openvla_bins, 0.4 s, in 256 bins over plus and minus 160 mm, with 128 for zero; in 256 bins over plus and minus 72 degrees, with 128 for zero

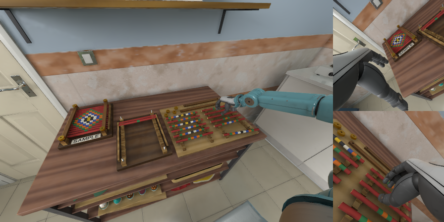R 335 -3 719, -5 66 75, -29 -73 62, 26, tips 15 26 124, 24 67 125, 6 68 125. L -423 156 225, 0 76 65, 37 61 -70, 96, tips 15 12 123, 21 -106 124, 4 -106 125. Base. Head -22 41. Camera 1370, 0 -76 -65

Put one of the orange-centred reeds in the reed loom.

171 144 145 128 128 128 70 128 128 128 128 128 128 128 128 128 128 128 128 128 128 128 255 128 128 128 128 128 128 128 128 128 128 128 128 128 128
